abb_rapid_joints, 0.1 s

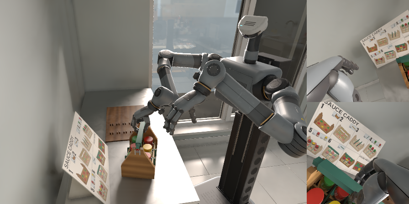R joints 86 50 -93 107 53 -81 112, 619 -85 211, 0 1 -100, 88 -48 0, 17, tips 17 29 123, 25 63 125, 6 63 124, -13 42 57. L joints 52 60 -26 123 58 -99 55, 568 188 398, 0 0 -100, -100 0 0, 96, tips 17 13 122, 29 -106 123, 6 -107 125, -18 -107 121. Torso joints 708. Camera 947 724 811, -39 -80 -45, -90 43 2
T_ROB_R: MoveAbsJ [85.9,49.8,-92.8,107.1,53.3,-80.7,112.2], vmax, fine, tool0;
T_ROB_R: g_MoveTo 17.4;
T_ROB_R: Set_thumb [16.9,29.2,123.2];
T_ROB_R: Set_index [25.0,63.2,124.6];
T_ROB_R: Set_middle [5.6,63.0,124.2];
T_ROB_R: Set_ring [-13.5,42.0,56.6];
T_ROB_L: MoveAbsJ [51.7,60.4,-26.2,122.9,57.7,-98.8,55.5], vmax, fine, tool0;
T_ROB_L: g_MoveTo 96.0;
T_ROB_L: Set_thumb [16.9,12.6,122.0];
T_ROB_L: Set_index [29.1,-106.0,123.5];
T_ROB_L: Set_middle [5.6,-106.9,124.6];
T_ROB_L: Set_ring [-18.0,-107.0,121.0];
Set_torso [708.2];

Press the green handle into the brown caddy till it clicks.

T_ROB_R: MoveAbsJ [85.0,48.9,-93.6,106.5,51.6,-80.8,113.3], vmax, fine, tool0;
T_ROB_R: g_MoveTo 2.8;
T_ROB_R: Set_thumb [21.8,64.8,107.0];
T_ROB_R: Set_index [22.9,43.0,116.6];
T_ROB_R: Set_middle [5.6,45.0,115.3];
T_ROB_R: Set_ring [-13.2,41.2,57.1];
T_ROB_L: MoveAbsJ [51.6,60.5,-26.1,123.0,57.7,-98.8,55.5], vmax, fine, tool0;
